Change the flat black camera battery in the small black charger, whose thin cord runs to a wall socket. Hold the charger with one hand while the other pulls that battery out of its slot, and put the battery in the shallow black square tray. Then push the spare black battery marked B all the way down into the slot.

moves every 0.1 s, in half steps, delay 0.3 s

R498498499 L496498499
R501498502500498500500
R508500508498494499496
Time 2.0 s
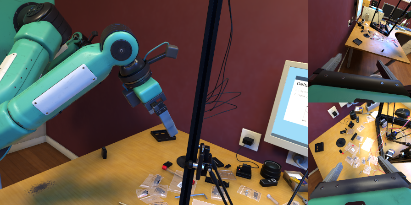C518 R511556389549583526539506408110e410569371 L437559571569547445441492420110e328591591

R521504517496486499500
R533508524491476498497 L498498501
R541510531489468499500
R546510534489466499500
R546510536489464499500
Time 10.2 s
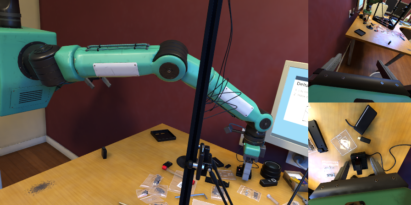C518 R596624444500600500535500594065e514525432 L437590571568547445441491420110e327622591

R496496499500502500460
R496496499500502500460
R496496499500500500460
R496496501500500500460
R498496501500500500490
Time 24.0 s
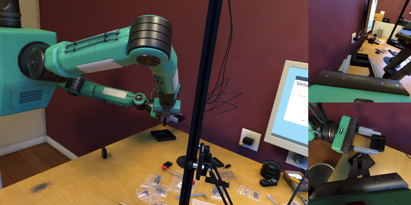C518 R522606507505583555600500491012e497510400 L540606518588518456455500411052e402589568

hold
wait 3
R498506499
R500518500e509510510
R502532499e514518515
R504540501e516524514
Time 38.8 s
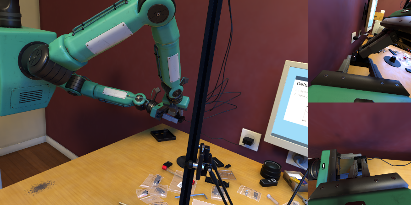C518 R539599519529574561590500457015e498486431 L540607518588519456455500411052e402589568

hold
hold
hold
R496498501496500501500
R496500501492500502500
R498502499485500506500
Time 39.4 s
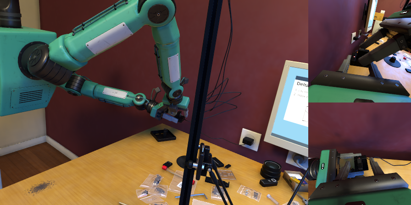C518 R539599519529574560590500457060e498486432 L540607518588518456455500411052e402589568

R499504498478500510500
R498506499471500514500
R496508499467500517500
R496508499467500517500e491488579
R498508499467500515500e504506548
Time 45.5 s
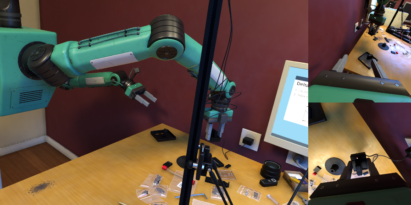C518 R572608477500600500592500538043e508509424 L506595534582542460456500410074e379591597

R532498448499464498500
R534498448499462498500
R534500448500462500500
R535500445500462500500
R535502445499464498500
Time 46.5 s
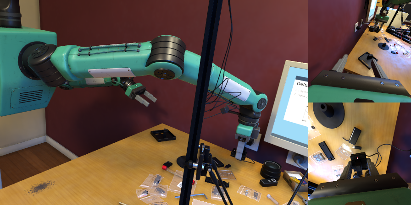C518 R591610450500600500548500588043e509522418 L506595534582542460456500410074e379591597

R500540494500496500500e515514542
R496534499e515488566
R498520501e514480577
R499504498499500496500e510488547
R499498496e505500519
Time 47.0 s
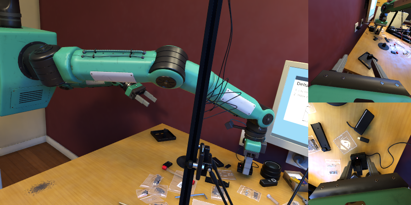C518 R595621444499600500535500593043e512528423 L506595534582542460456500410074e379591597

hold
hold
hold
hold
hold
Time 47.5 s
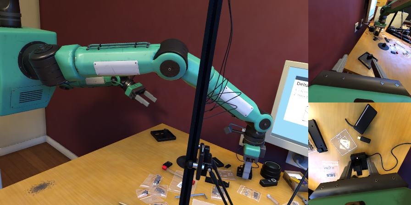C518 R596624444501600500535500594043e514524432 L506595534582542460456500410074e379591597

L498498501
hold
L500498500
hold
L498498501
hold
R498498501500500500521
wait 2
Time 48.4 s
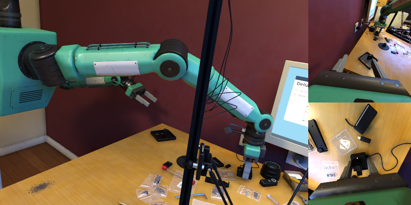C518 R596624444501600500535500594043e514524432 L506595534582542460456500410074e379590597

hold
R494490500
R494480502
R494460502500500500500
R494432502
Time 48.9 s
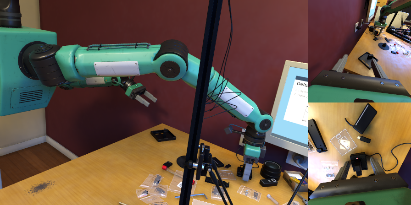C518 R596624444500600500535500594064e514525433 L506595534582542460456500410074e379591597

R483412505
R463404508
R442412509501500502500
R430422510
R434442509e464434480
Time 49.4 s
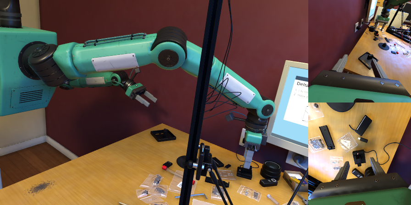C518 R594610444501600500535500594064e511515429 L506595534582542460456500410074e379591597

R453460508
R472478505
R488490501
R494496500
hold
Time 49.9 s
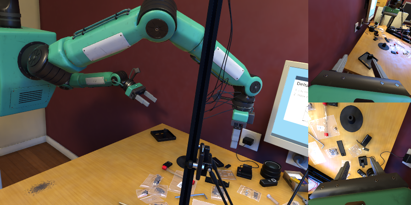C518 R580594446500600500536500593064e501496421 L506595535582541460456500410074e379591597

hold
hold
hold
R496496501
hold
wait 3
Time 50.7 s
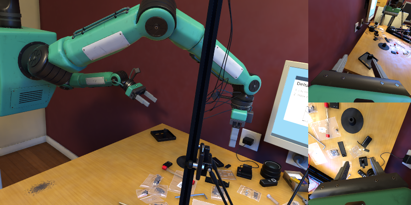C518 R579593447500600500535500593064e500495421 L506595534582542460456500410074e379591597

hold
hold
hold
hold
hold
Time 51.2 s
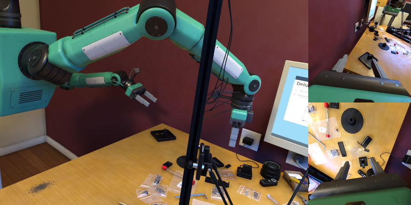C518 R579593447500600500535500593064e500495421 L506595535582542460456500410074e379591597

hold
hold
hold
hold
hold
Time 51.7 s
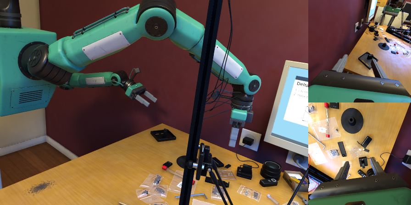C518 R579593447500600500535500593064e500495421 L506595535582542460456500410074e379591597

done
